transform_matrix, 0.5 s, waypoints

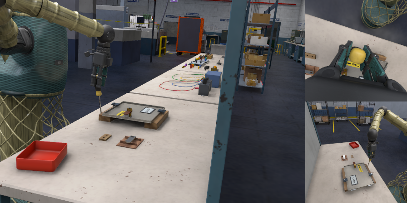R 591 -134 178, -13 -3 -99, -23 97 0, 31. Camera 1506 -1292 466, -45 86 -24, 87 48 7
matrix: -0.964 -0.231 -0.129 0.591 -0.230 0.973 -0.028 -0.134 0.131 0.003 -0.991 0.178; gripper: 0.031

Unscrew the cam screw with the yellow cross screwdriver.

matrix: -0.994 -0.109 -0.003 0.609 -0.109 0.994 0.001 -0.130 0.003 0.001 -1.000 0.211; gripper: 0.001
